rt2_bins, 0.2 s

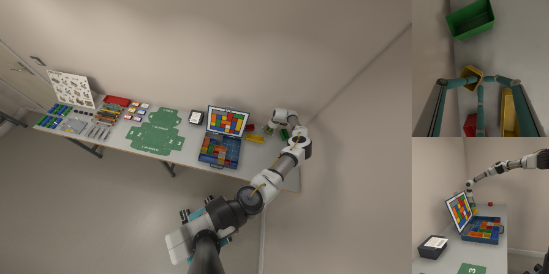R 407 -800 889, 4 -13 -99, -32 94 -14, 17, tips 0 -15 199, 13 8 200, -13 8 200. Base. Head -25 60. Camera 36 -43 1979, 45 -21 -87, -43 -90 -1

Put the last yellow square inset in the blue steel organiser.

0 128 128 128 128 128 128 233 128 130 128 127 127 128 130 126 128 128 128 128 128 128
